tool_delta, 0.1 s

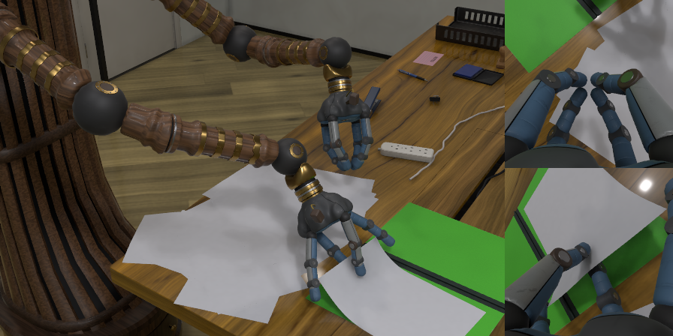R 199 958 1135, 49 71 -51, -49 70 51, 0, tips 0 -10 182, 126 0 172, 0 8 183, -126 0 172. L 224 885 1455, 10 81 -58, -60 -42 -69, 15, tips 0 17 179, 17 0 179, 0 -17 179, -18 0 179. Base. Camera 998, -1 52 85, 100 2 0

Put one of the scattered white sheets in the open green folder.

R501500501500495496500t500511494i501500499m500488495r500500500 L500500500500500500499t500500500i500500500m500500500r499500500 B500500500
